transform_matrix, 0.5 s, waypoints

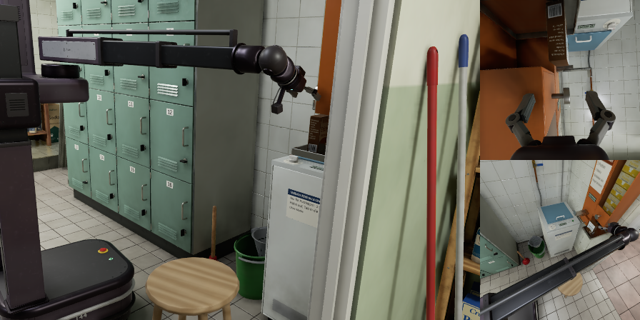R 459 -954 1135, 86 8 -51, -9 100 1, 70. Camera -434 -1695 1238, 63 73 -26, 76 -65 5
matrix: -0.509 -0.088 0.856 0.459 -0.038 0.996 0.080 -0.954 -0.860 0.008 -0.510 1.135; gripper: 0.070

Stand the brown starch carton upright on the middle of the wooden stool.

matrix: -0.491 -0.088 0.867 0.466 -0.036 0.996 0.081 -0.952 -0.870 0.008 -0.492 1.010
